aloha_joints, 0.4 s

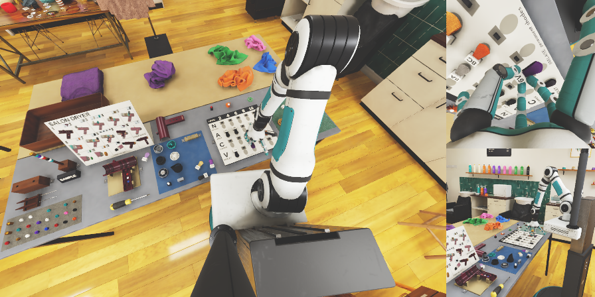R joints 8 32 133 5 17 -117, 417 -43 877, -2 3 -100, -24 97 3, 23, tips 0 -14 148, 112 -37 129, 10 18 146, -12 21 148, -112 -37 129. Torso joints 763. Base. Camera 3 180 1688, 42 -4 -90, -10 -100 0
[0.139, 0.561, 2.315, 0.093, 0.289, -2.043, 0.15, 0.000, -0.014, 0.148, 0.112, -0.037, 0.129, 0.010, 0.018, 0.146, -0.012, 0.021, 0.148, -0.112, -0.037, 0.129, 0.763, 0.000, 0.000, 0.000]

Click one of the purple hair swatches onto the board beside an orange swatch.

[0.174, 0.573, 2.307, 0.049, 0.279, -2.138, 0.05, 0.000, 0.014, 0.130, 0.112, -0.037, 0.129, 0.001, 0.000, 0.135, -0.003, 0.001, 0.137, -0.112, -0.037, 0.129, 0.763, 0.000, 0.000, 0.000]
